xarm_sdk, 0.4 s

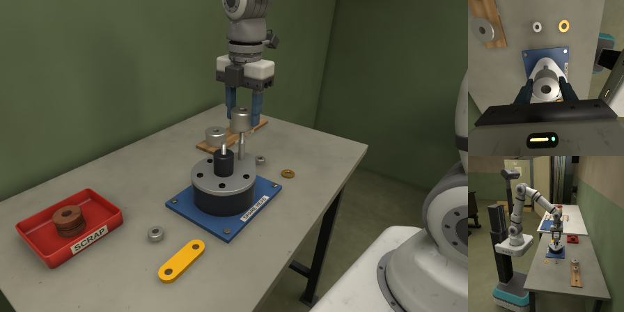R 486 0 189, 0 -1 -100, -98 -21 0, 52. Base. Camera 73 395 432, 64 -57 -52, -66 -75 2
arm.set_servo_cartesian([486.2, 0.0, 188.7, -179.9, -0.5, -77.7])
arm.set_gripper_position(401)
base.move(0.0, 0.0, 0.0)

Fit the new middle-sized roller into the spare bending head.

arm.set_servo_cartesian([486.6, 0.0, 171.7, -179.9, -0.4, -77.8])
arm.set_gripper_position(339)
